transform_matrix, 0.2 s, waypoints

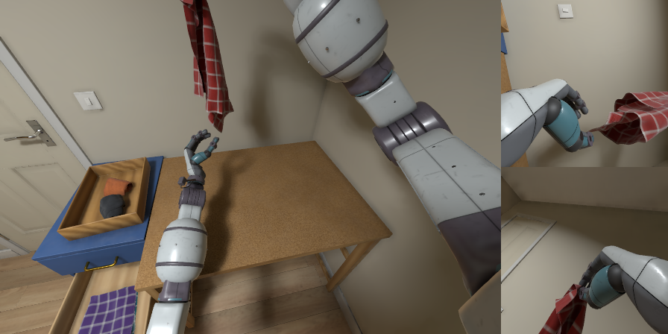R 838 -15 1561, 71 49 -50, 41 28 87, 0, tips 23 52 151, 29 71 154, 6 70 154. L 829 15 1097, 49 -73 48, -82 -57 -1, 43, tips 21 -27 153, 30 -90 154, 6 -90 155. Base. Head -12 41. Camera 165 -16 1506, 74 -15 -66, -20 -98 0
right matrix: -0.568 0.412 0.713 0.838 0.823 0.284 0.491 -0.015 0.000 0.866 -0.500 1.561; gripper: 0.000; thumb: 0.023 0.052 0.151; index: 0.029 0.071 0.154; middle: 0.006 0.070 0.154
left matrix: -0.279 -0.825 0.492 0.829 0.389 -0.566 -0.727 0.015 0.878 -0.011 0.479 1.097; gripper: 0.043; thumb: 0.021 -0.027 0.153; index: 0.030 -0.090 0.154; middle: 0.006 -0.090 0.155
base: 0.000 0.000 0.000
head: -0.201 0.721

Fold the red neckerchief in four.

right matrix: -0.567 0.412 0.713 0.838 0.823 0.284 0.491 -0.015 0.000 0.866 -0.500 1.561; thumb: 0.024 0.069 0.144; index: 0.029 0.056 0.148; middle: 0.007 0.064 0.150
left matrix: -0.303 -0.794 0.526 0.830 0.380 -0.607 -0.698 0.009 0.874 -0.011 0.486 1.100; thumb: 0.021 -0.026 0.153; middle: 0.006 -0.089 0.155
